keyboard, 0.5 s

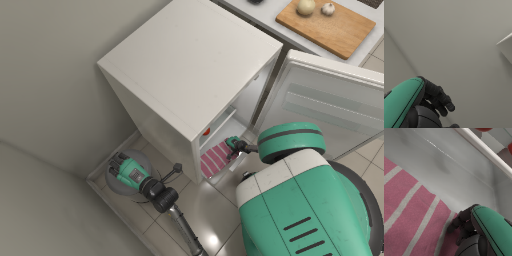R 180 1535 513, 10 99 -6, -57 11 81, 32, tips 15 15 124, 15 81 125, 6 43 74, -10 40 66, -21 39 59. L -278 833 236, -57 70 43, 56 72 -41, 20, tips 15 -29 125, 21 -64 125, 4 -64 125, -12 -65 122, -28 -68 109. Camera 1637, -4 92 39, 100 5 0

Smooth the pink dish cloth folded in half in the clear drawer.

R> a4 f1 i1 j1 z20 thumb 0 -8 0 index 1 9 -1
